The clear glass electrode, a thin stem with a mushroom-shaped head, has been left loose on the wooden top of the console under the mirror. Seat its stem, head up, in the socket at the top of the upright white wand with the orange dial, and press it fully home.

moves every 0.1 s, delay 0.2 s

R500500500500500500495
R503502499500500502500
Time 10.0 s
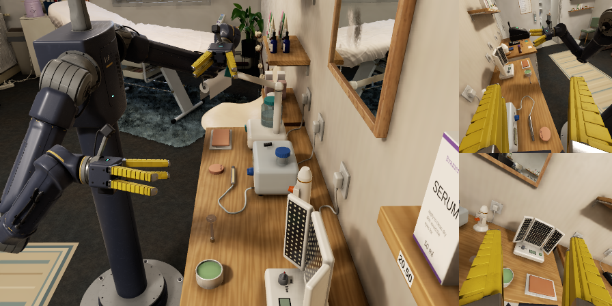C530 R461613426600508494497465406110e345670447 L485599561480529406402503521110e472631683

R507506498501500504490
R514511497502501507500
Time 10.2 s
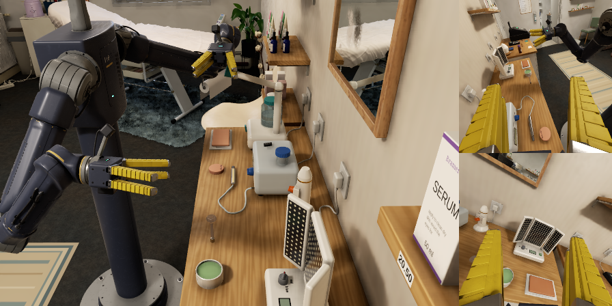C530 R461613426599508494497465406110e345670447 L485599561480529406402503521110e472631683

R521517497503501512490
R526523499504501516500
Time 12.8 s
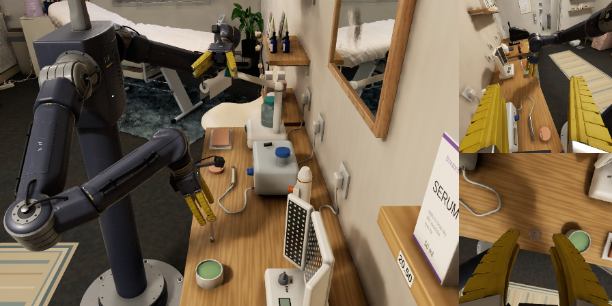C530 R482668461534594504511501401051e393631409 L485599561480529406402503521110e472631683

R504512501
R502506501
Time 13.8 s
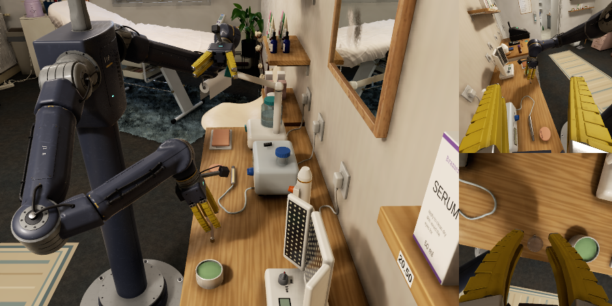C530 R484674461535594504511501401044e393635411 L485599561480529406402503521110e472631683

hold
R500500500
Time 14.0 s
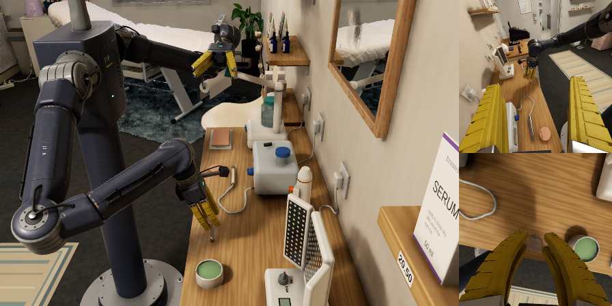C530 R484674461535594504511501401023e393635411 L485599561480529406402503521110e472631683

hold
hold
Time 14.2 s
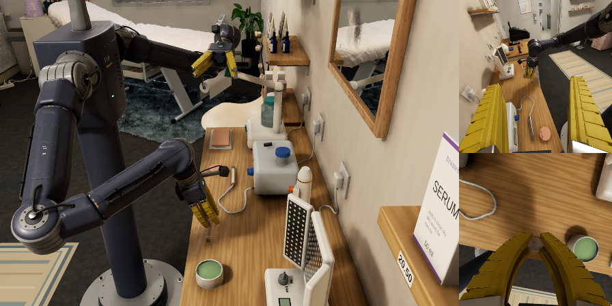C530 R484674461535594504511501401012e393635411 L485599561480529406402503521110e472631683

hold
hold
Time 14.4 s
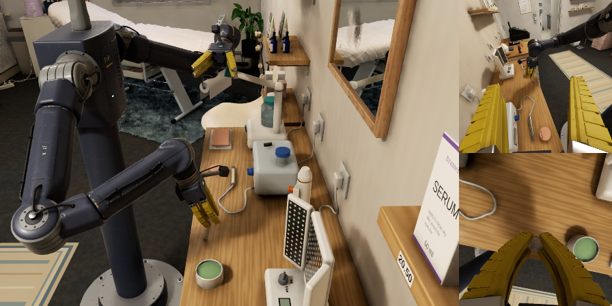C530 R484674461535594504511501401009e393635411 L485599561480529406402503521110e472631683

hold
hold
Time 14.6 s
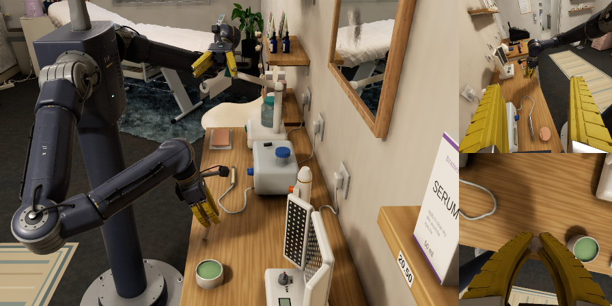C530 R484674461535594504511501401009e393635411 L485599561480529406402503521110e472631683

R501493500
R501485500
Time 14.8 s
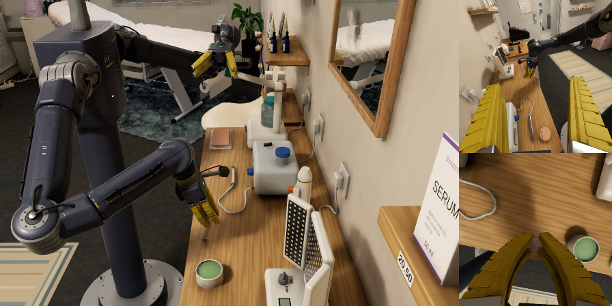C530 R484674461535594504511501401009e393635411 L485599561480529406402503521110e472631683

R502474501e509490497
R503465502500499500500
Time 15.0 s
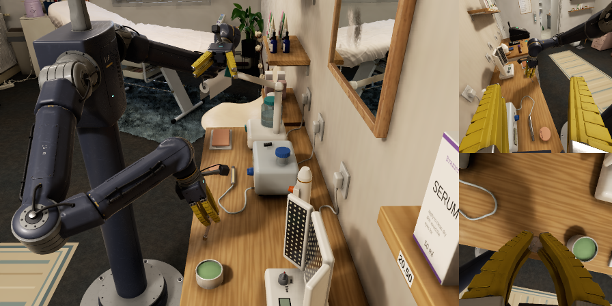C530 R485672461535593504511501401009e394635411 L485599561480529406402503521110e472631683

R506456503500498498500
R508451503500497497500
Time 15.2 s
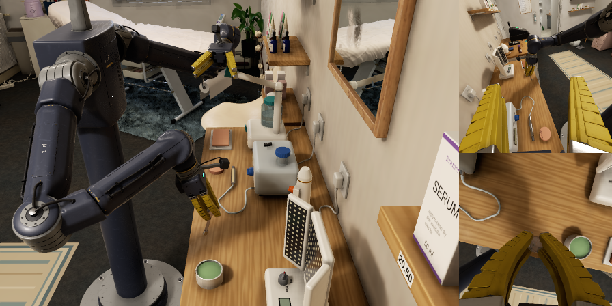C530 R485663462535593504511500401009e397631410 L485599561480529406402503521110e472631683

R512449505501495497500
R516450507501494496500e526486501
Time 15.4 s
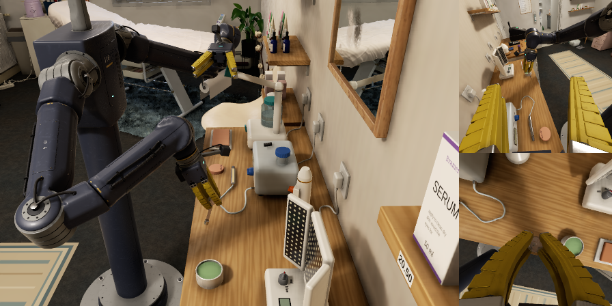C530 R486656462537593505513500401009e399628409 L485599561480529406402503521110e472631683

R522453510501494495500
R528458512501494495500
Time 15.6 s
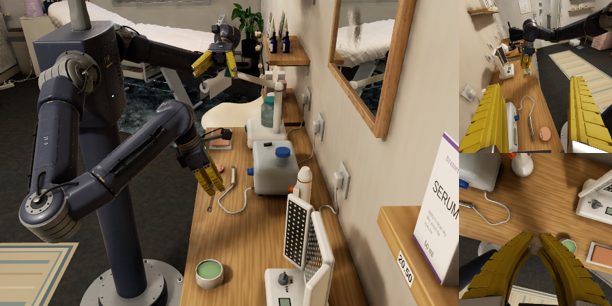C530 R489644463539592507517500401009e403623408 L485599561480529406402503521110e472631683

R535463514501493495500
R539469516501493494500
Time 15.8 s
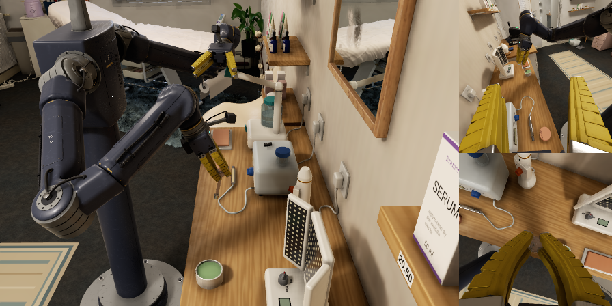C530 R496632466543590510522500402009e414620410 L485599561480529406402503521110e472631683

R543477519501493494500
R546484520501493494500e538498517
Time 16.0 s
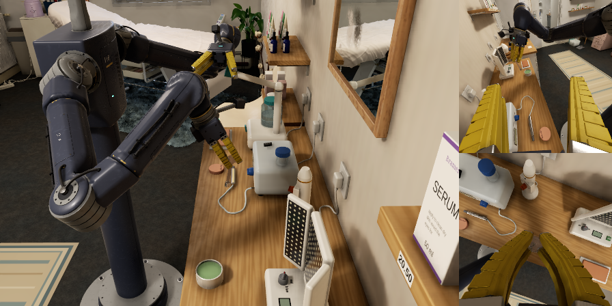C530 R502627469544589512526500403009e419619411 L485599561480529406402503521110e472631683

R548491521501494494500e536500519
R549496521501494493500e534503521
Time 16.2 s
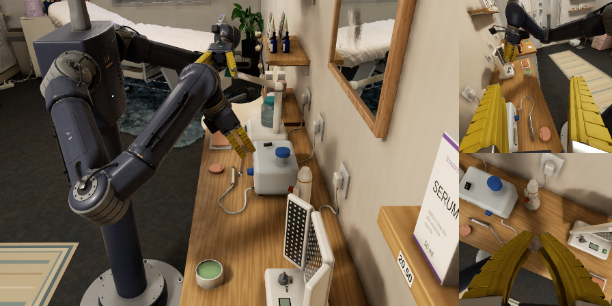C530 R514622474548587516533500405009e432618417 L485599561480529406402503521110e472631683

R549499521500494494500e531500520
R549500520500495494500e531499521
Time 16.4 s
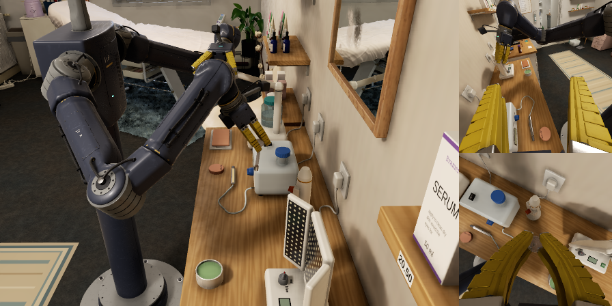C530 R524621479550584519537499407009e440618422 L485599561480529406402503521110e472631683

R548500520501496495500
R547501520501496496500e529500524
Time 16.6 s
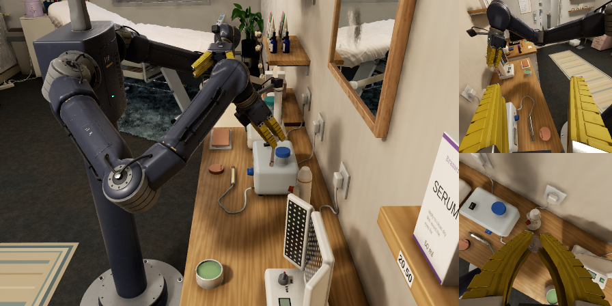C530 R532620483552583520540498408009e443617424 L485599561480529406402503521110e472631683

R541504517500498497500e524495520
R533508514e519498517
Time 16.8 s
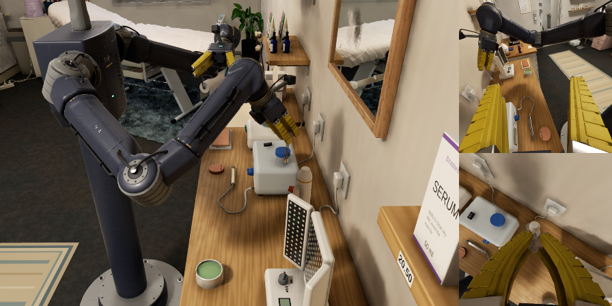C530 R543620487553582523543498410009e450617429 L485599561480529406402503521110e472631683

R522512509
R514514505501500499500
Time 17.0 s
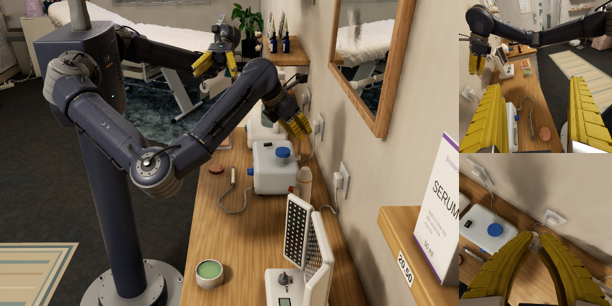C530 R552622492554581523544496410009e458616436 L485599561480529406402503521110e472631683

R506513502
R502511500
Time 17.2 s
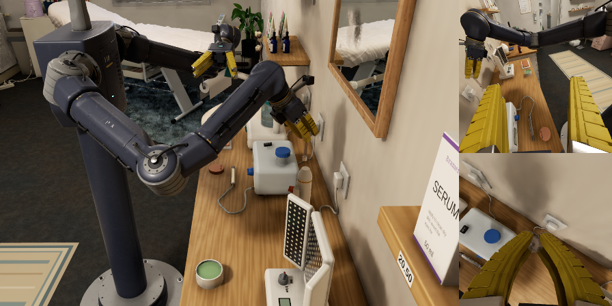C530 R556625493554580524544497410009e459617438 L485599561480529406402503521110e472631683

R501507500
hold
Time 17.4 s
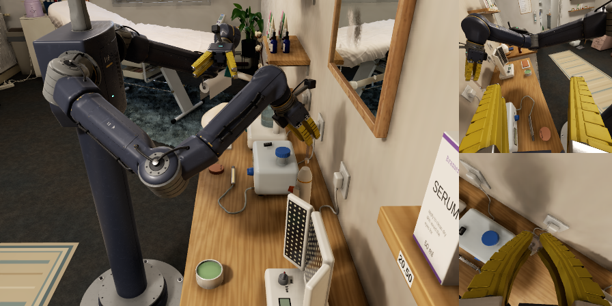C530 R556626493555580524544497410009e459618438 L485599561480529406402503521110e472631683

hold
hold
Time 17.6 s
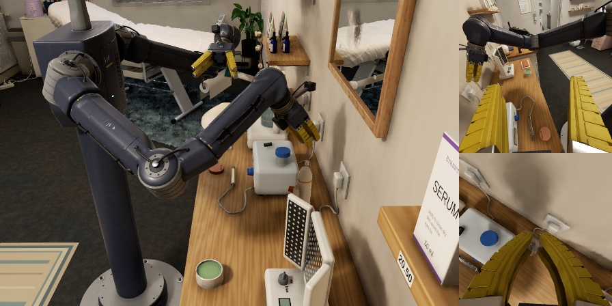C530 R556628493555580524544497410009e459619438 L485599561480529406402503521110e472631683

R498501498
R497503497
R498505498
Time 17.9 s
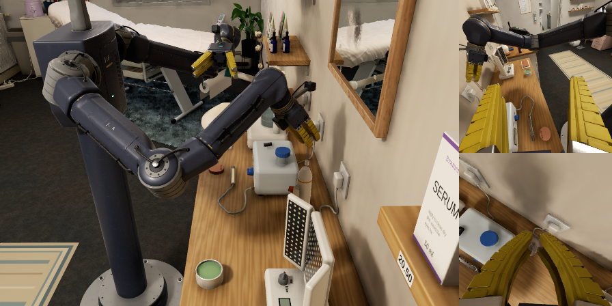C530 R556628493555580524544497410009e459619438 L485599561480529406402503521110e472631683

R500506500
R500506500
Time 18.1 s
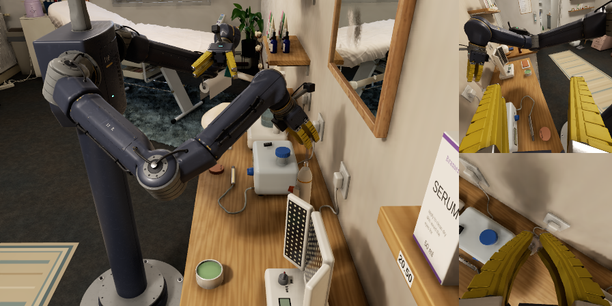C530 R556628492555580524544497410009e458620438 L485599561480529406402503521110e472631683

R500506500
R500506500
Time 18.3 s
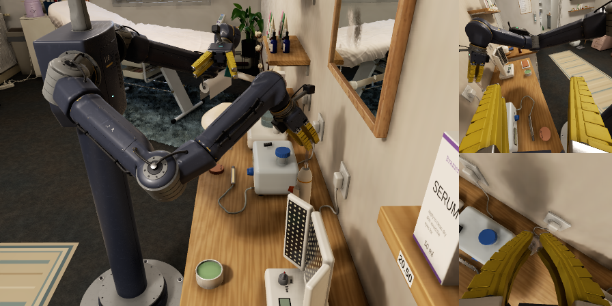C530 R556630493555580524544497410009e458621438 L485599561480529406402503521110e472631683

R500509500
R500512500
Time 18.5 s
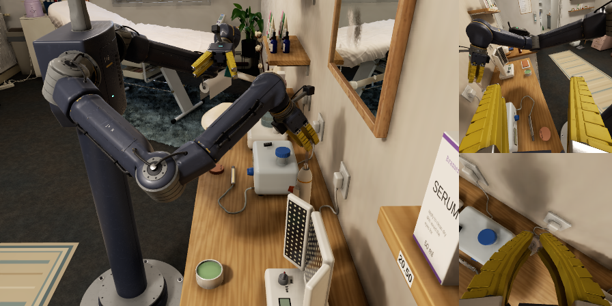C530 R556630492555580524544497410009e457621438 L485599561480529406402503521110e472631683

R500514500
hold
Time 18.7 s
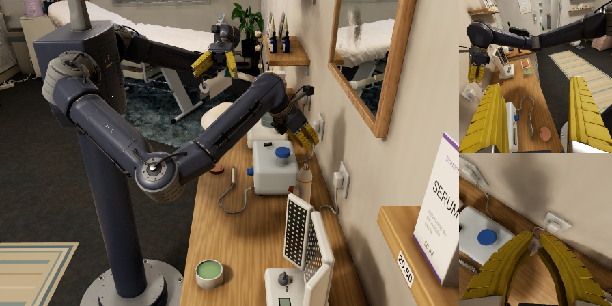C530 R556630492556579524544497410009e457621438 L485599561480529406402503521110e472631683

hold
R499509500499500502500
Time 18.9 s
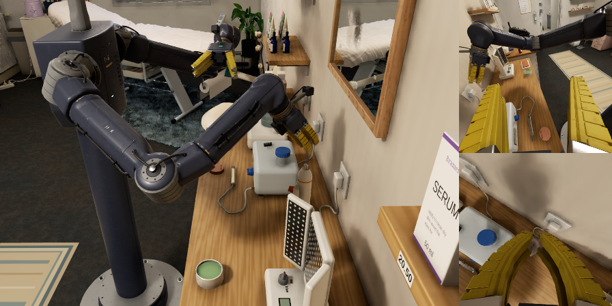C530 R556631493556579525544497410009e457622437 L485599561480529406402503521110e472631683

R499504500
R500501500
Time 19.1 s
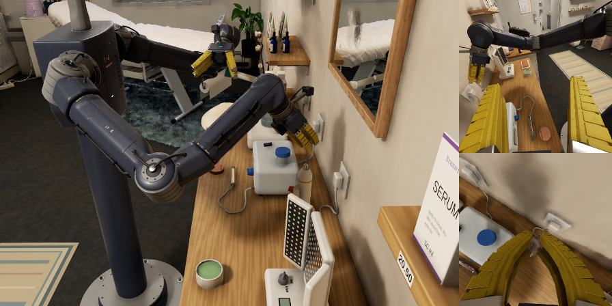C530 R556631493556579524544496410009e457622437 L485599561480529406402503521110e472631683

R500499500
R500498500
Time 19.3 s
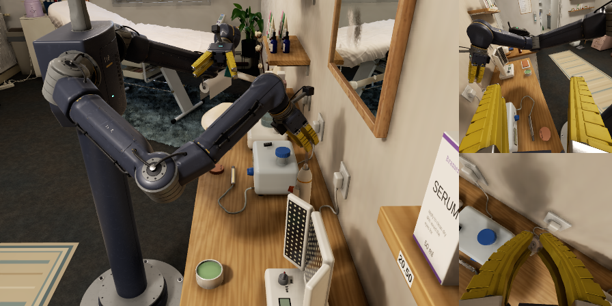C530 R556630492555580524544497410009e457621437 L485599561480529406402503521110e472631683

hold
hold
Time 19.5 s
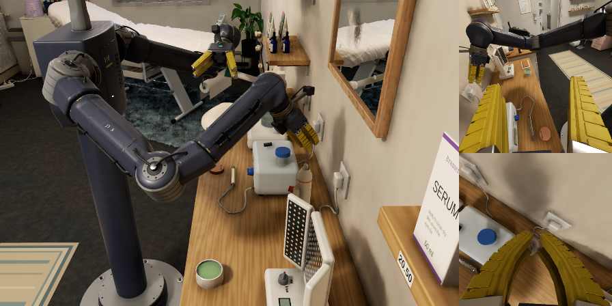C530 R556630492555580524544497410009e457621438 L485599561480529406402503521110e472631683

R500500500500500500536
R500501500
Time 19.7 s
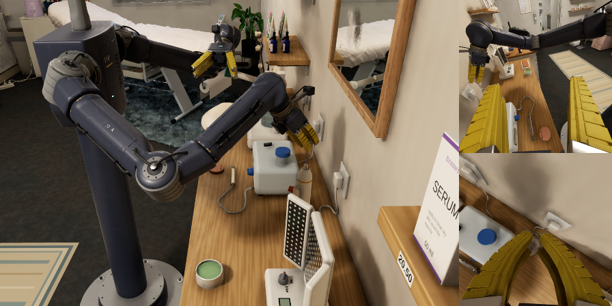C530 R556630492555580524544497410009e458621438 L485599561480529406402503521110e472631683

hold
R499501500500500500540
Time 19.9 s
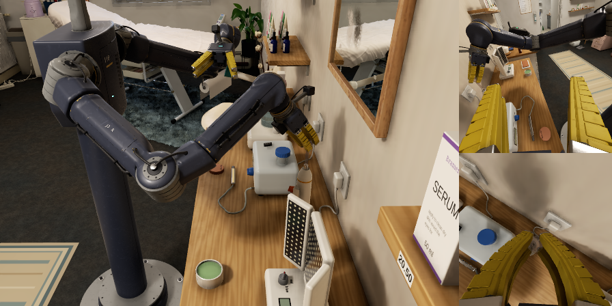C530 R556630492555580524544497410009e458621438 L485599561480529406402503521110e472631683

R497498499500500500540
R494492497500500500535
